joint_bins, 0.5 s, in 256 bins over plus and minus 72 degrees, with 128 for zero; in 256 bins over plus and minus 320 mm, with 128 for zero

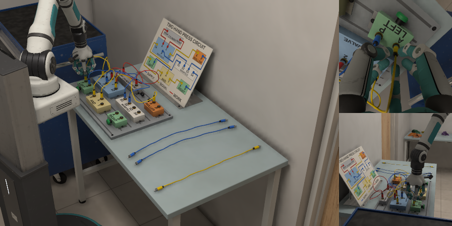R joints -39 46 98 -4 35 -15, 501 345 104, 5 -2 -100, 54 84 1, 25, tips 0 -21 146, 20 -6 147, 12 16 147, -12 16 147, -19 -6 147. Torso joints 793. Base. Camera -770 -1561 1346, 58 59 -55, 71 -70 0

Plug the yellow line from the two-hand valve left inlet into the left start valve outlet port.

128 129 128 128 127 128 25 128 130 128 126 129 128 127 126 128 129 127 128 130 129 128 128 128 128 128
